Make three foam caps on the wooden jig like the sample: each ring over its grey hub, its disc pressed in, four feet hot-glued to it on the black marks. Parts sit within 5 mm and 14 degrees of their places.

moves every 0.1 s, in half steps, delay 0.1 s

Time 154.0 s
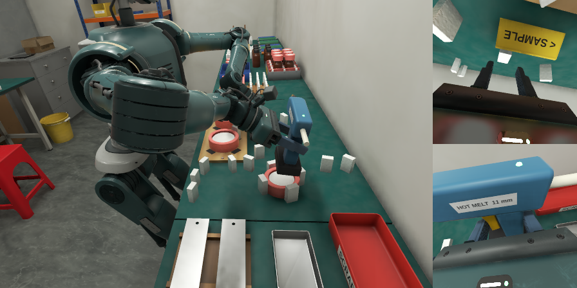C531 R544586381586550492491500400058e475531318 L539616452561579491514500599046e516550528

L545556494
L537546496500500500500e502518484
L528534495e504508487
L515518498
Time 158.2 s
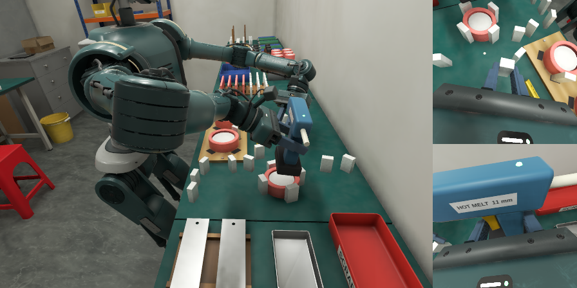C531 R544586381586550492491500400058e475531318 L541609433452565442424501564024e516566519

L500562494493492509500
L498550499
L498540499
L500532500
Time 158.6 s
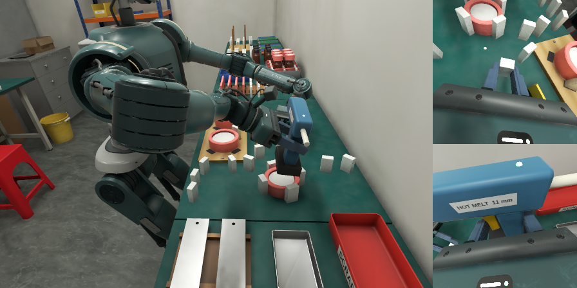C531 R544586381586550492491500400058e475531318 L541621432451562438421499562024e514573517

L500518500
L499504502
hold
hold
L500500500500500500521
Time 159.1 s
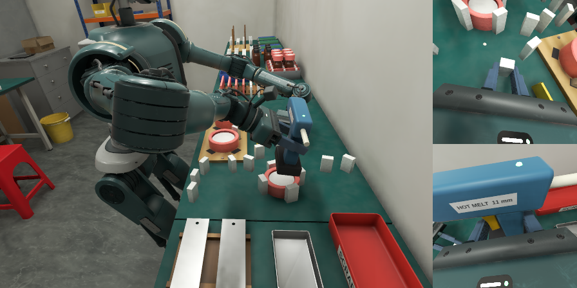C531 R544586381586550492491500400058e475531318 L541623432451562438421500562024e514573516

hold
L500500500
hold
hold
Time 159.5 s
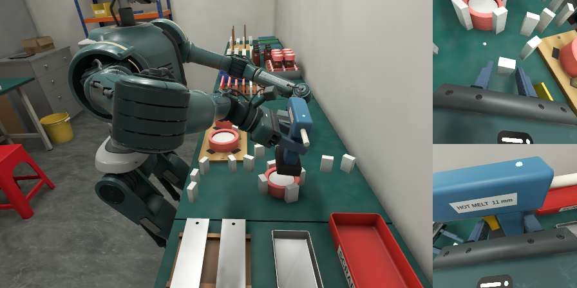C531 R544586381586550492491500400058e475531318 L541623432451562438421500562045e514574516

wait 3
L515480519
L530458542
L545442561
L550432566501500498500
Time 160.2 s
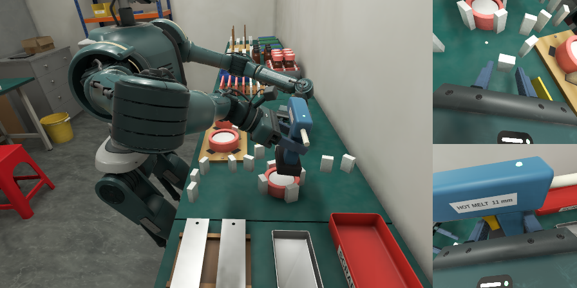C531 R544586381586550492491500400058e475531318 L546617438451562438421500562045e515569519

L544430556511500491500
L529438537524502482500
L493466494542500470500
L461492454556500457500
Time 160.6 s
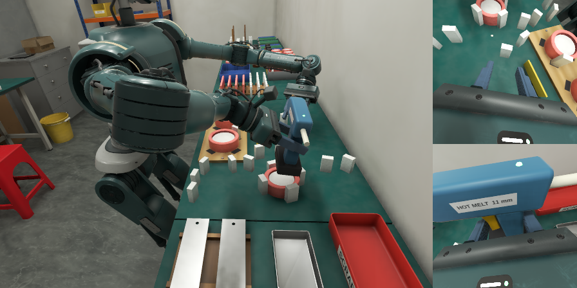C531 R544586381586550492491500400058e475531318 L554604448458574447421500562045e517557523

L448504435561500453500
L448504435559500454500
L455502446550500462500
L468500460537498471500
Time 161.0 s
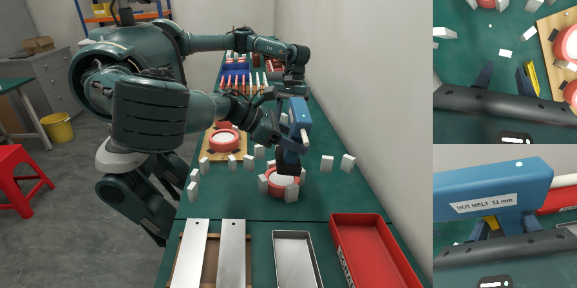C531 R544586381586550492491500400058e475531318 L543604435490599487422500562045e522543510

L483500479519498485500
L493498494505500495500
hold
L500500500
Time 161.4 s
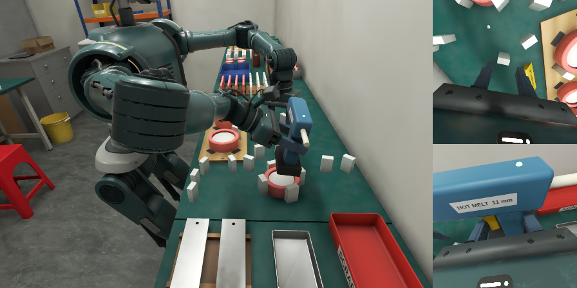C531 R544586381586550492491500400058e475531318 L540604431500600500421500562045e523541504

hold
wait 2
L498502499
hold
hold
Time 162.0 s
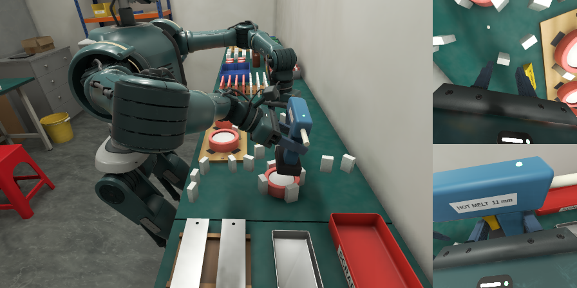C531 R544586381586550492491500400058e475531318 L540604431500600500421500562045e523541504

hold
L504528501502498501500
L505558504502496501500
L503572503
L503572503
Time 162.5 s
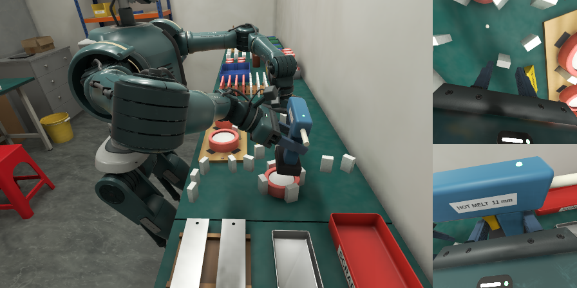C531 R544586381586550492491500400058e475531318 L541612431500600501420499561045e523546503

L502560501
L500544500
L498524499
hold
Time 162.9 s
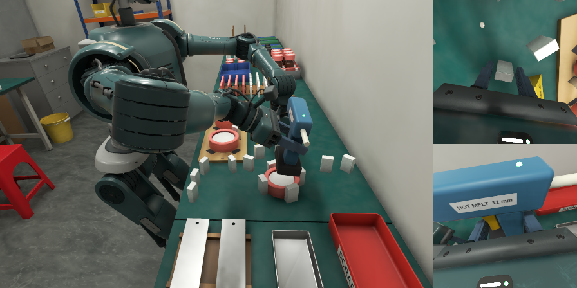C531 R544586381586550492491500400058e475531318 L541624432500600501420499561045e522552502

hold
hold
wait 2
L501498502500498500500
hold
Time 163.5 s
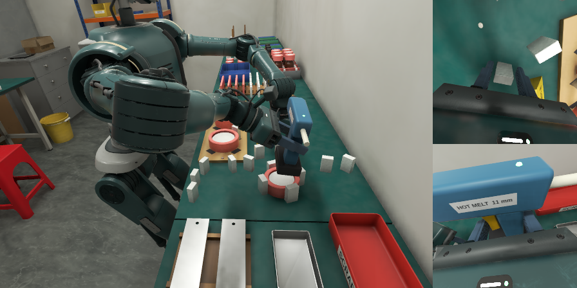C531 R544586381586550492491500400058e475531318 L541625432500600500420499560045e522552502

hold
hold
L498500499500500500496
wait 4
L500500500500500500496
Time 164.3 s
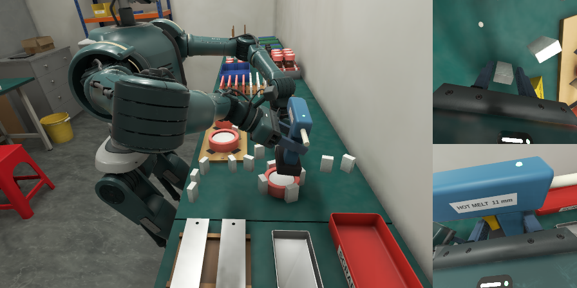C531 R544586381586550492491500400058e475531318 L541624432500600500420499560041e522552502

hold
L500500500500500500496
hold
L500498500500500500496
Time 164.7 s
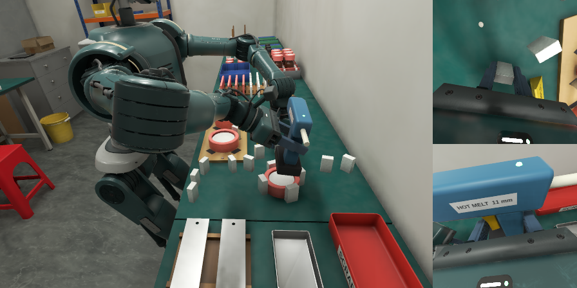C531 R544586381586550492491500400058e475531318 L541625432500600501420499560033e522552502

hold
L500500500500500500496
hold
L500500500500500500496
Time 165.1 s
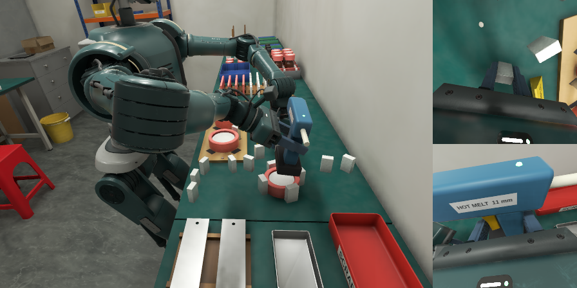C531 R544586381586550492491500400058e475531318 L541624432500600501420499560028e522552502

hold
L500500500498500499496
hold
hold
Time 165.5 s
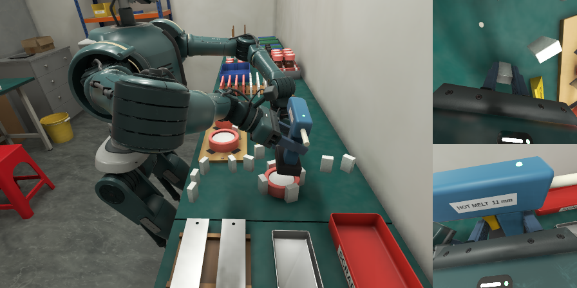C531 R544586381586550492491500400058e475531318 L541624432500600500420500560025e522552503

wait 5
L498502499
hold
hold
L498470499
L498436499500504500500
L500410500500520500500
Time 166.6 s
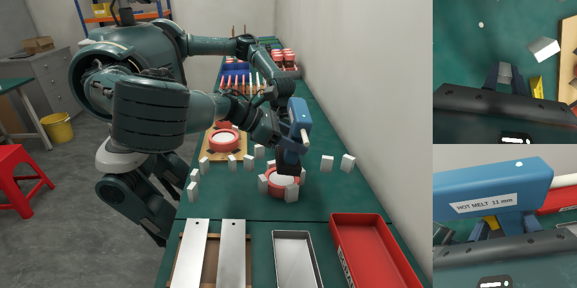C531 R544586381586550492491500400058e475531318 L541620431500600500420500560024e523548504

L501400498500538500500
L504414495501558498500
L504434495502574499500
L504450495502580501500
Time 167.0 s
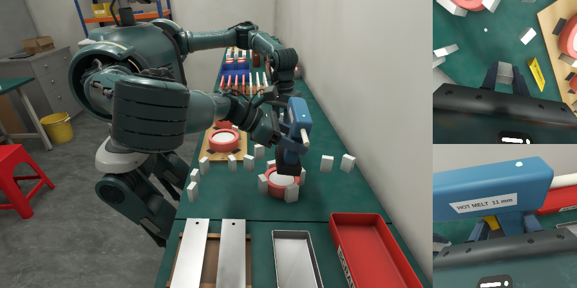C531 R544586381586550492491500400058e475531318 L541601431500600500446500584027e523539504

L504456493500582500500
L502458492499582498500
L502460494501580498500
L504460495501580498500
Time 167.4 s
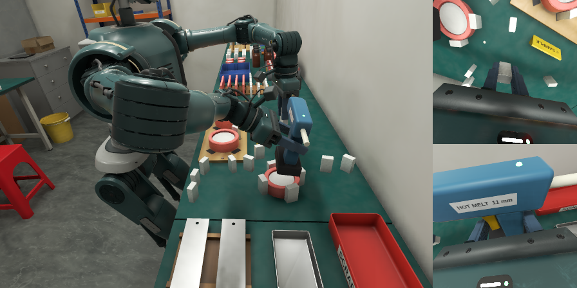C531 R544586381586550492491500400058e475531318 L542591429500600500505500600024e523535502

L504458493501582498500
L504460495500582500500
L504460495500580500500
L504460495501582498500
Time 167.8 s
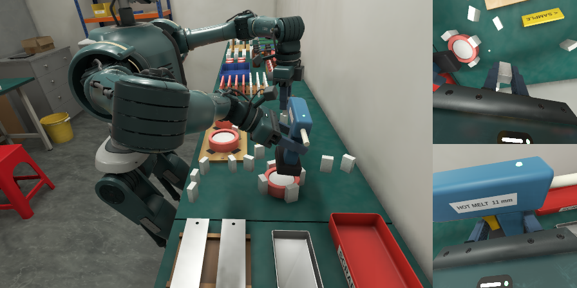C531 R544586381586550492491500400058e475531318 L543582428500600500562500578024e522532500

L502460492501580498500
L503460490501580498500
L502460486501580498500
L501464473500572500500
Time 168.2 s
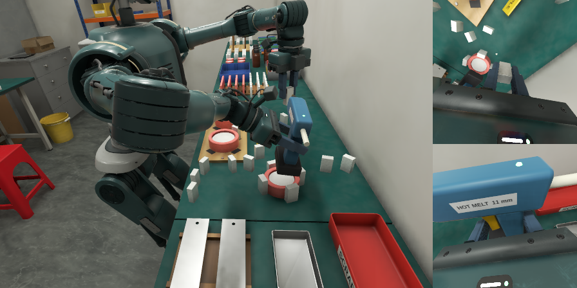C531 R544586381586550492491500400058e475531318 L544572426500600500596500527024e522528497

L501470461500560500500
L497482458501536498500
L494494461501514498500
L496500476500502500500
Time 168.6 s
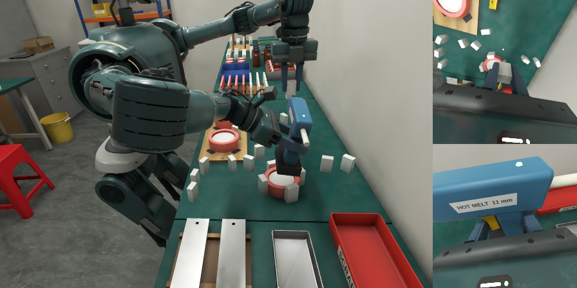C531 R544586381586550492491500400058e475531318 L544567418500600500600500491024e521526487

hold
hold
hold
R498498499500500500490
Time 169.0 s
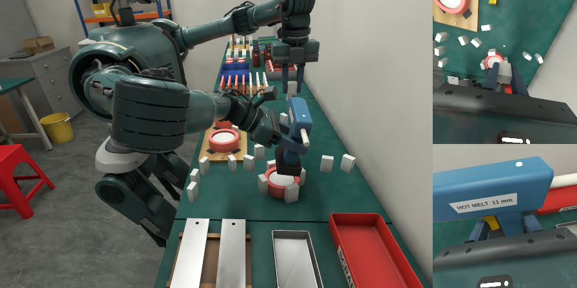C531 R544586381586550492491500400058e475531318 L543567416500600500600500491024e520526486

hold
hold
R500498500500500500490
R500498500500500500490
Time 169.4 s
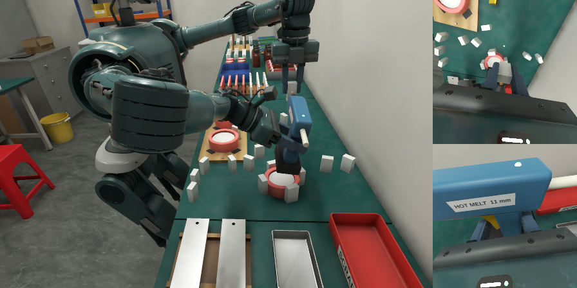C531 R544586381586550492491500400052e475531318 L543567416500600500600500491024e521526486

R500498500500500500490
hold
hold
R499498502500500500508
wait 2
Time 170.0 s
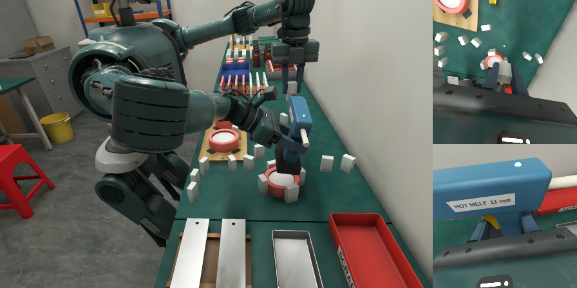C531 R544586381586551492491500400054e475531318 L543567416500600500600500491024e521526486

R498498499500500500508
hold
R498498499501500498508
hold
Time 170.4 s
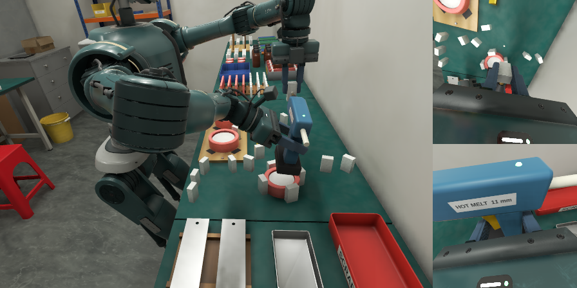C531 R544586381586550492491500400056e475531318 L543567416500600500600500491024e521526486

R500498500502500501508
hold
R499498502500500500508
hold
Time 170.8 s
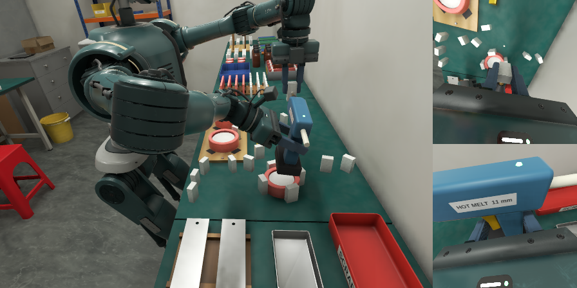C531 R544586380586550492491501400058e475531318 L543567416500600500600500491024e521526486

R498498499500500500508 L501500504
L502500530500502500500
L500504558500504500500
L493514585500508500500
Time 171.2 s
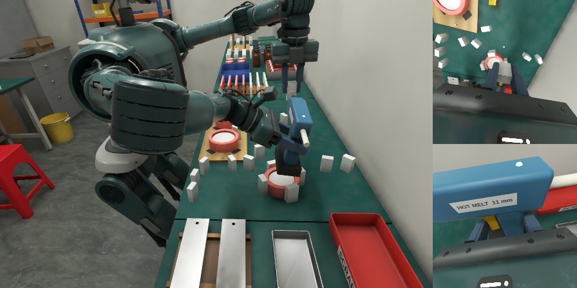C531 R544586380586550492491501400058e474531318 L544567420500600500599500490024e521527493

L485524600500514500500
L477530606500518500500e491516612
L472532606500520500500
R499498502 L472534606500520500500
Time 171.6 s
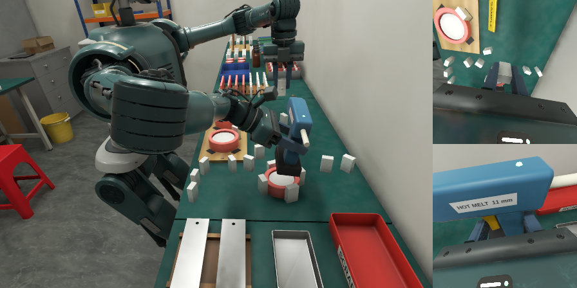C531 R544586380586550492491500400058e474531318 L540573442501600500598499479024e520531517

L474536609500520500500
L474536609502522501500
L472534606502522501500
L472534606502520501500
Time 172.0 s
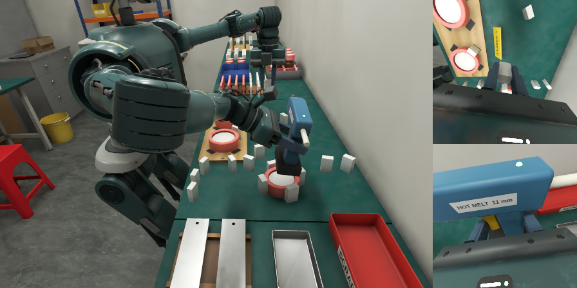C531 R544586381586550492491500400058e475531318 L534581466501600500593499463024e510537541

L474534607502520501500
L474534609502520501500
L472534608500520500500
L472534608500520500500
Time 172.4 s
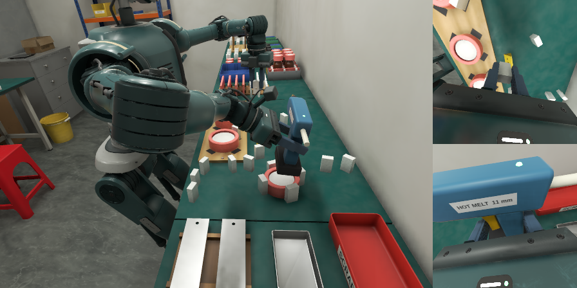C531 R544586381586550492491500400058e475531318 L528588490500600500586500449024e492542560

L474534609502520501500
L474534609502522499500
L474536609502522499500
L474534607502520501500
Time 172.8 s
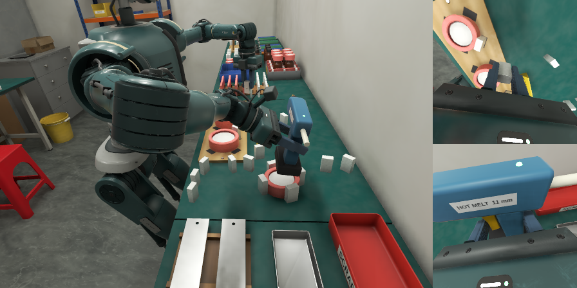C531 R544586381586550492491500400058e475531318 L521596514501600500577499436024e468543572

L473534605500520500500
L475540597500518500500
L478548585502516499500
L486560556502512499500
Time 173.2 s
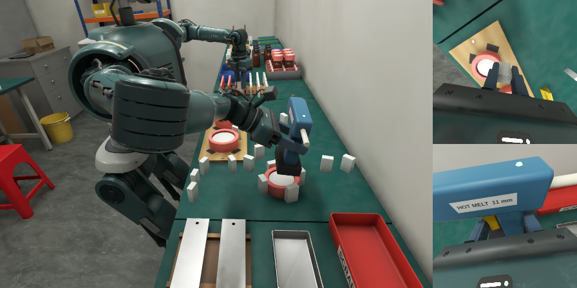C531 R544586381586550492491500400058e475531318 L516605536500600499567499425024e450541575

L494568527
L499556510
L499538502
L500528500500500500500
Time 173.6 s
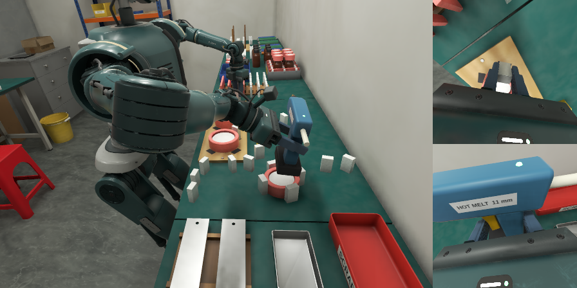C531 R544586381586550492491500400058e475531318 L514618542500600500564500423024e450541575

L500524500
L501514498
hold
L500502500
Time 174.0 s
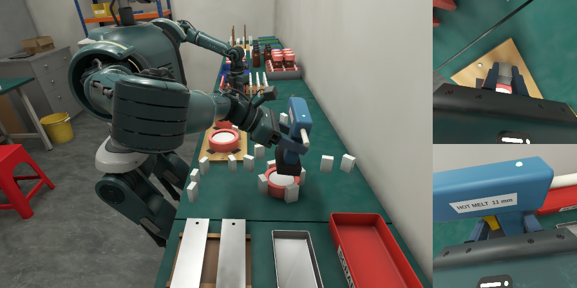C531 R544586381586550492491500400058e475531318 L514622542500600500564500423024e451541575

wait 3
L499500498
L494500492
L489500489
L489500489
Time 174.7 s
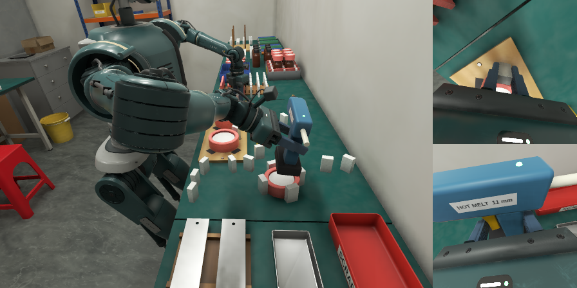C531 R544586381586550492491500400058e475531318 L513622541500600500563500423024e451541575

L491500493500502500500
hold
L498500499
hold
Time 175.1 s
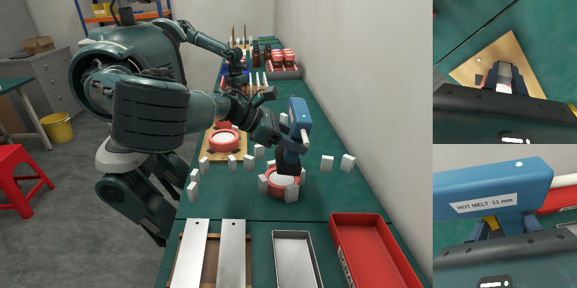C531 R544586381586550492491500400058e475531318 L512622540500600500563500422024e450541575

hold
hold
L498500499500500500522
hold
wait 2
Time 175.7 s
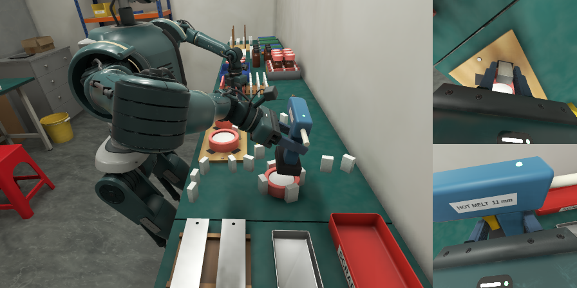C531 R544586381586550492491500400058e475531318 L512622539500600500563500422042e450541575

hold
hold
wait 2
R494492476500506500500 L500470500e491502502
R489484449500514500500 L501440496e485500502
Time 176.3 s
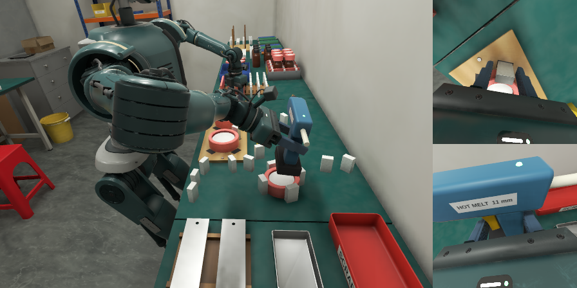C531 R543586379586550491489500401058e473531317 L512619540500600500563500422046e449541575

R486478430500520500500 L508424479498498499500e495500503
R485476421500522500500e436518468 L518426457496494499500e521506500
R485476419500522500500 L531456426496492499500
R485478421500522500500 L541486399497488497506
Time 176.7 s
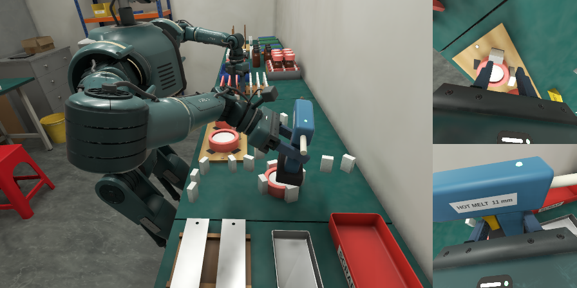C531 R540581362583551477473500404058e459534310 L516605530501600498566498425046e454542575

R489480437499518498500 L543500390495488496500
R491484452498514499500 L545500390495488496500
R495490474 L547500393495488496500
L547500393495488495500
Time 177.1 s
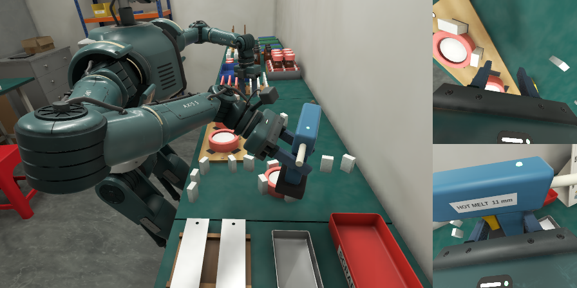C531 R539578351580550468464499407058e451536308 L526605506504600496573494431052e478545568

L545500390495486495500
L545500392495486495500
L545500392495488495500
L545498390493488494500
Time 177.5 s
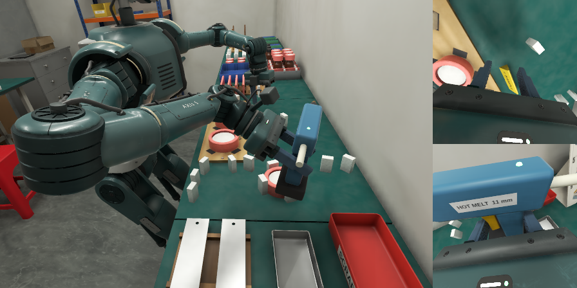C531 R539578351580550468463499407058e451536308 L537605481509599494579489439052e499548553

L545498392493488494500e572502414
L547498393495488495500
L547498393495488495500
L547498391495488495500
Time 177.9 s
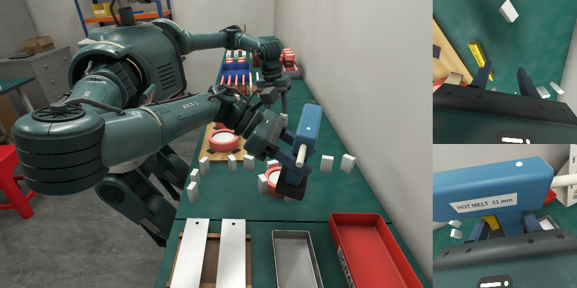C531 R539578351580550468463499407058e451536308 L547605457513599491584484448052e514549533

L547498393495488495500
L547498393496488493500
L547498393498488493500
L548498395498488493500
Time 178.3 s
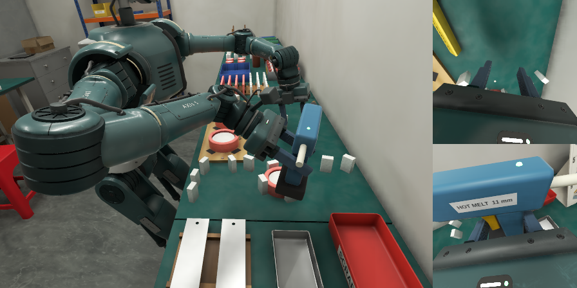C531 R539578351580550468463499407058e451536308 L557605433518598491588480456052e522549509

L546500396496488493500
L543500406496490493500
L536498425497492495500
L527498447499494496500
